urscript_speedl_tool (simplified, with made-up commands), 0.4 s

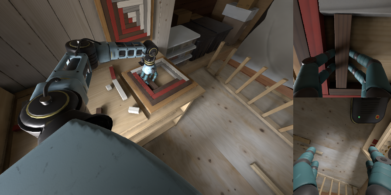R 435 343 -85, 0 100 0, -79 0 61, 112, tips 19 -66 131, 19 66 131, -19 66 131, -19 -66 131. L 16 513 507, 0 100 0, 83 0 55, 24, tips 18 20 131, 19 -20 131, -19 -21 131, -19 20 131. Base. Head 38 55. Camera 552, 0 82 57, 100 0 0

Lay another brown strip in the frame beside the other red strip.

right: speedl(in_tool([0.000, 0.000, 0.000, 0.00, 0.00, 0.00]), a=5)
right: rq_move(0)
right: set_thumb([0.000, 0.000, 0.000])
right: set_index([0.000, 0.000, 0.000])
right: set_middle([0.000, 0.000, 0.000])
right: set_ring([0.000, 0.000, 0.000])
left: speedl(in_tool([0.000, 0.001, -0.015, 0.60, 0.00, 0.00]), a=5)
left: rq_move(180)
left: set_thumb([0.000, 0.025, 0.005])
left: set_index([0.000, -0.035, 0.010])
left: set_middle([0.000, -0.035, 0.010])
left: set_ring([0.000, 0.035, 0.009])
set_base([0.000, 0.000, 0.000])
set_head([0.00, 0.00])
